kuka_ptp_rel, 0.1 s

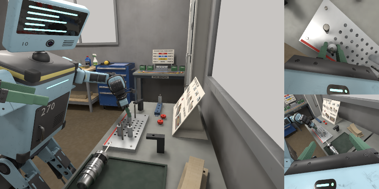R joints 35 63 47 128 -61 90 -6, 332 -352 390, 56 71 -43, 79 -62 1, 110. L joints 88 51 -75 127 -122 96 89, 444 229 62, 29 10 -95, 30 -95 0, 27. Torso joints 450. Base. Camera 641 -687 508, -11 94 -32, 99 11 -2

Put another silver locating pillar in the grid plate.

R: PTP_REL {A1 -0.01, A2 -0.04, A3 0.05, A4 -0.01, A5 0.01, A6 0.05, A7 -0.01}
L: PTP_REL {A1 -0.01, A2 -0.01, A3 0.00, A4 0.05, A5 -0.10, A6 -0.01, A7 0.09}
L: GRIP(45.2)
